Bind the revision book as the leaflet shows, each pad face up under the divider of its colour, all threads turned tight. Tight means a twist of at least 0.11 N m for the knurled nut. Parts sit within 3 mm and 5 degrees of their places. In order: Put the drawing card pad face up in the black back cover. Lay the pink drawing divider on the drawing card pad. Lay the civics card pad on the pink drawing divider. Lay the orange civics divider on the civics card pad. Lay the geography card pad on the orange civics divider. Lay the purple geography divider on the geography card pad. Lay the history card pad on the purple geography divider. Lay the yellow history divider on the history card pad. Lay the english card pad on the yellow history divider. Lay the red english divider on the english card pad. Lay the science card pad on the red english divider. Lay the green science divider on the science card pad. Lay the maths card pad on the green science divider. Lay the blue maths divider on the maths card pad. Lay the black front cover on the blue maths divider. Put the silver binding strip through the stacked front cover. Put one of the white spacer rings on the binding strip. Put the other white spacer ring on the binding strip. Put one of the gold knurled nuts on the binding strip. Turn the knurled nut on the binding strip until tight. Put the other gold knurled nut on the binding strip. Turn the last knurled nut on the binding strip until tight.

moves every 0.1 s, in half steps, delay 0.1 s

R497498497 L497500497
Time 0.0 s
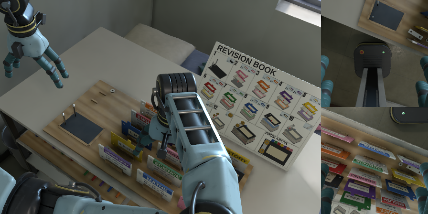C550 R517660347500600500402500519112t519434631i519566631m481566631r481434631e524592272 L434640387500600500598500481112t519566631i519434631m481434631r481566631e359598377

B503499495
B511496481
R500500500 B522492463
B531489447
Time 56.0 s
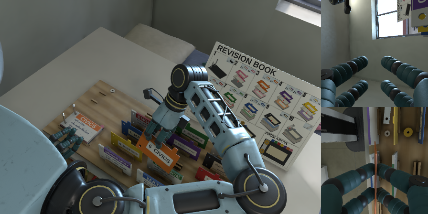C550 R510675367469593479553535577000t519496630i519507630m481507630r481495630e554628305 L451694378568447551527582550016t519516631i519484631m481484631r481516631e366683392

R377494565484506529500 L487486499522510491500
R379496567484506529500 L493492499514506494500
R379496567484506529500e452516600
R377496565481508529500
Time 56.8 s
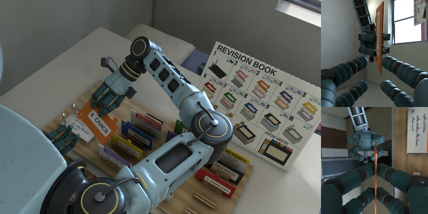C550 R468673390441571463540566563000t519496630i519507630m481507630r481495630e538634341 L449691378567437540535574558016t519516631i519484631m481484631r481516631e364681395

R425498539489506517500
R457500522
hold
R494500500
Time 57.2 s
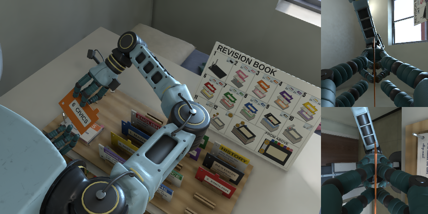C550 R456673397434563460535574558000t519496630i519507630m481507630r481495630e528638351 L449691378567437540535574558016t519516631i519484631m481484631r481516631e364681395

hold
R500498497501500501500
hold
hold
R500500497
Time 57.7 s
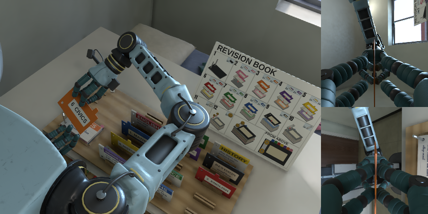C550 R456673397433563460535574558000t519496630i519507630m481507630r481495630e528638351 L449691378567437539535574558016t519516631i519484631m481484631r481516631e364681395

hold
R501500496e503496497
R501500496e503494497 L501498496
R501500496
hold
Rt500520488
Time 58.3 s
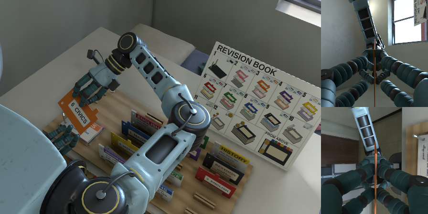C550 R456673397433563460535574558000t519496630i519507630m481507630r481495630e528637351 L449691378567437539535574558016t519516631i519484631m481484631r481516631e364681395

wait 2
L510490504
L521482509500502503500
L526476513
L524478512
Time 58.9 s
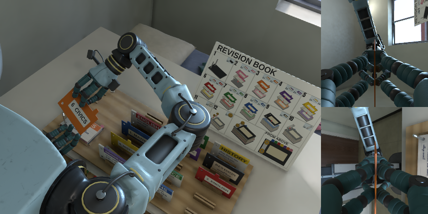C550 R456673397433563460535574558000t519496630i519507630m481507630r481495630e528637351 L451690379567437539535574558016t519516631i519484631m481484631r481516631e365680395

L516484507
hold
hold
hold
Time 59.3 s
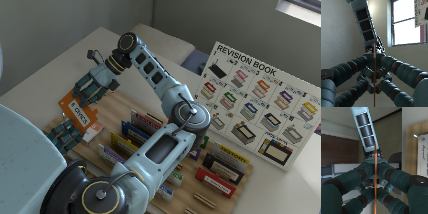C550 R456673397433563460535574558000t519496630i519507630m481507630r481495630e528637351 L454687380568438539534574558016t519516631i519484631m481484631r481516631e365679397

hold
Lt500495500i500504500m500504500r500495500
hold
Lt500495500i500504500m500504500
Lt500495500i500504500m500504500r500495500
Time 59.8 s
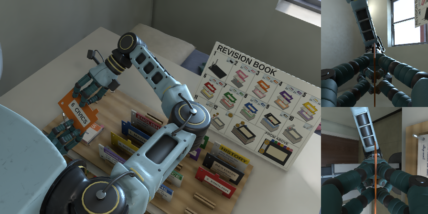C550 R456673397433563460535574558000t519496630i519507630m481507630r481495630e528637350 L454687380568438539534574558009t519512631i519487631m481487631r481513631e365679397

Lt500495500i500504500m500504500r500495500
Lt500495500i500504500m500504500r500495500
Lt500496500i500504500m500504500r500495500
Lt500500499i500504500m500504500r500496500
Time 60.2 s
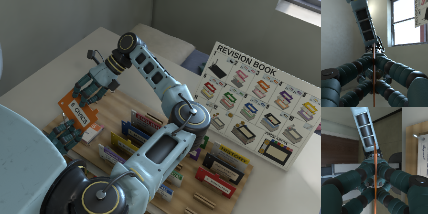C550 R456673397433563460535574558000t519496630i519507630m481507630r481495630e528637350 L454687380568438539534574558000t519507631i519491631m481491631r481508631e365679397

Lt500499500i500501500m500501500r500499500
Lt500490495i500514493m500513493r500486493
Lt500481489i500526484m500525484r500473483
Lt500475484i500534475m500533476r500466474
Lt500477485i500533476r500467475
Lt500478486
Rt500519489m500467475 Lr500468476
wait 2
Rt500510495i500482490m500482489r500519489
Rt500501500i500501500m500501500r500501500
Rt500498500i500502500m500502500r500498500
Rt500496500i500504500m500504500r500496500
Rt500491500i500508500m500507500r500490500
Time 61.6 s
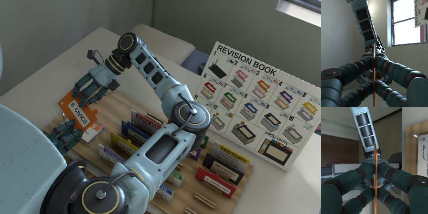C550 R456673397433563460535574558000t519494630i519510630m481509631r481494631e528637350 L454687380568438539534574558000t519504630i519493630m481493630r481505630e365679397

Rt500490500i500509500m500508500r500489499
Rt500493501i500504501m500505501r500493500
Rm500502500
R511492503
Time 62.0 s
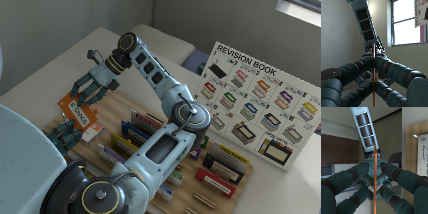C550 R456673397433563460535574558016t519485630i519517630m481516631r481484631e528637350 L454687380568438539534574558000t519504630i519493630m481493630r481505630e365679397

R529476511501500499500
R541474506507498490500 L499502501497498500500
R546488486515496478500 L500504506489494503500
R543510466522494468500 L499510510479490508500
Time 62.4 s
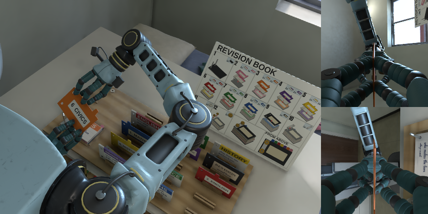C550 R460670398434564461536573559016t519484631i519516631m481516631r481483631e529636350 L454687380568438539534574557000t519504630i519493630m481493630r481505630e365679397

R538524451526494464500 L499512513471486511500
R533532445526492461500 L498516517465482514500
R530534443526492461500e536466462 L498518520462480514500
R530536445526492461500 L499518521461478515500
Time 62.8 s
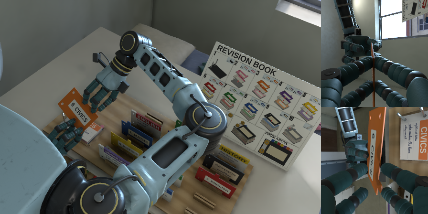C550 R467674392450581469547555569016t519484631i519516631m481517631r481483631e536631344 L454689383568449553526584548000t519504630i519493630m481494630r481505630e364680395

R530536445526492461500 L498518520459478514500
R530536445526492461500 L498518520458480515500
R528536444526492461500 L498518520459480514500e497510492
R528540444526492461500 L498518523461480515500
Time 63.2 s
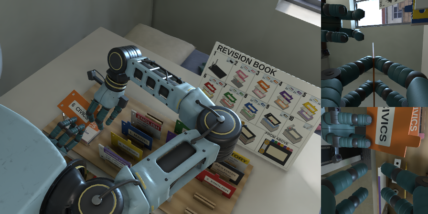C550 R473681383472594482553531579016t519484631i519516631m481516631r481483631e541626338 L454693388563470571513595528000t519504630i519493630m481494630r481505630e362682391

R527548446526494461500 L499520521461480515500
R523556453523494467500e504486490 L499526518465482514500t500479487i500533476
R516558466516496477500e499500499 L499536513475486509500
R508546480 L499534507485492505500
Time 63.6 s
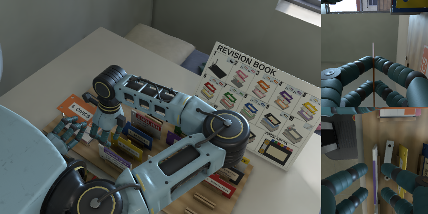C550 R478689374495600496555506584016t519484631i519516631m481516631r481483631e544623334 L453698392556493583502600506000t519504630i519493630m481494630r481505630e362684390

R503526491 L499522501
hold
R499502499
L499500499
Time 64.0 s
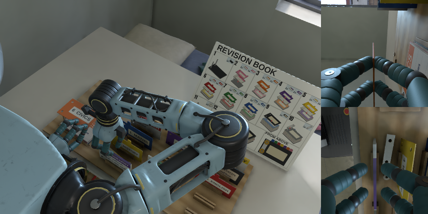C550 R479695372499600500554500584016t519484631i519516631m481516631r481483631e544624334 L453702393553500585500600499000t519504630i519493630m481494630r481505630e363685388

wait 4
R499498499
hold
hold
R500510500501500499500 L500508497499500501500
R500524500 L500518497497500503500
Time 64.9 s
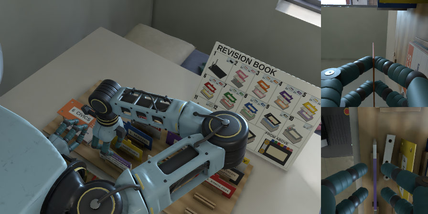C550 R479695372499600500554501584016t519484631i519516631m481516631r481483631e544624334 L453702393553500585500600499000t519504630i519493630m481494630r481505630e363685388

R499538499 L500528497494500506500
R497544500 L500530500490500507500
R499542499 L500530500489502506500
R499532499 L499526499489502506500
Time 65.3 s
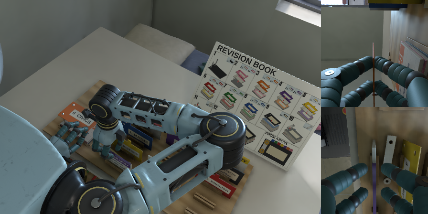C550 R479701372500600500554500584016t519484631i519516631m481516631r481483631e543627335 L453706393553504585497600497000t519504630i519493630m481494630r481505630e363686388

R499518499501500499500 Lt500479488r500467475
hold
hold
L500500500
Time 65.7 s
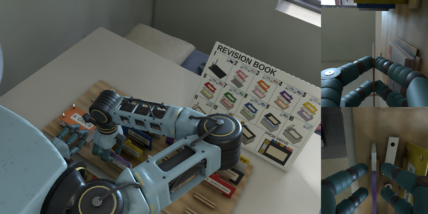C550 R479705372501600500554499584016t519484631i519516631m481516631r481483631e543629336 L453710393553510584495600492000t519505630i519493630m481494630r481505630e362686387

hold
Rt500505500i500495500m500496500r500504500 Lt500484491i500526483m500525484r500474482
L500494497t500494498i500510496m500509496r500490496
Rt500505500i500495500m500496500r500505500 L500490497t500501500i500499500m500499500r500501500e506494506
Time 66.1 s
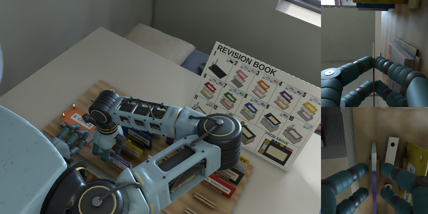C550 R479705372501600500554499584012t519486631i519514631m481515631r481485631e543629336 L453710393553510584495600492000t519505630i519493630m481493630r481505630e362686387

Rt500505500i500495500m500496500r500505500 L503488494t500503500i500497500m500497500r500503500
Rt500505500i500495500m500496500r500504500 L508488491t500505500i500495500m500495500r500505500
Rt500505500i500495500m500496500r500505500 L524492481t500510500i500491500m500491500r500510500
Rt500500499i500500499m500496500r500505500 L542494471r500509500
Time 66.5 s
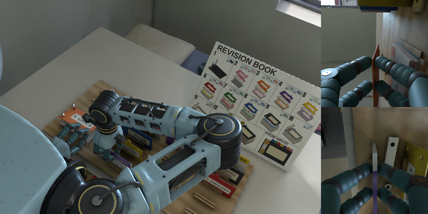C550 R479705372501600500554499584002t519491632i519510632m481510631r481490631e542629336 L454708392553510584495600492004t519509631i519489631m481489630r481509631e363685388

R501500499t500500499i500500499m500501500r500505500 L553496459i500496500m500496500r500506500
R501496499t500511495i500484493m500487494r500512494 L554496452r500502500
R501478499t500520490i500471484m500474485r500524485 L524490446506502497500
R499454499t500525485i500463474m500465475r500533474 L492486445513506495500e510508487
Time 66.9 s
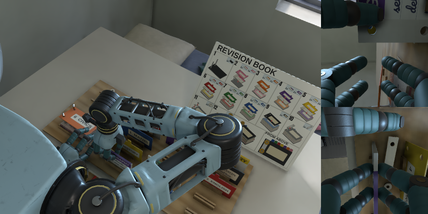C550 R479705372501600500554499584000t519493631i519509631m481509631r481493631e543629336 L463708386553510584495600492017t519517631i519483631m481484630r481517631e371690384

R499422499m500466476r500532475 L471480458522510491500
R494398500499500501500r500532477 L468478478531514488500
R490386507494500506500t500523486e503452489 L474476492535516484500
R485390516488502513500e494456497 L479478496536518485500
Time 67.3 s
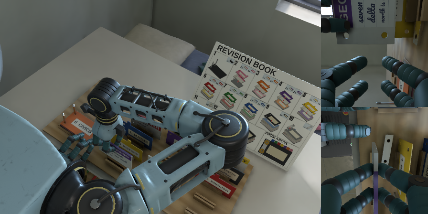C550 R479691372500600501554500584000t519494630i519508631m481508630r481494630e544624334 L459704379558495581500600506017t519517631i519483631m481484630r481517631e371690383

R477414527482504522500e489476509 L479478496538518483500
R468440536480506530500 L477478498538518483500
R464466541475506535500 L477476498538516483500
R463482542475506537500 L479476499538516483500
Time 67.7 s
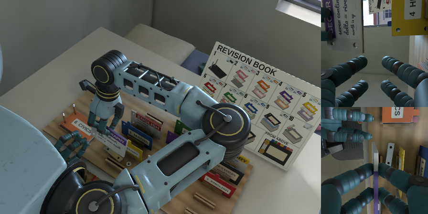C550 R475677377487599491555515582000t519494630i519508631m481508630r481494630e542619334 L455700379565472571512596527017t519517631i519483631m481484630r481517631e368687387

R463490542477506536500 L480476498538516483500
R461494541477506536500 L480476498538518483500
R461494541477508536500 L479476496538516483500
R461494541475508535500 L479476499536516485500
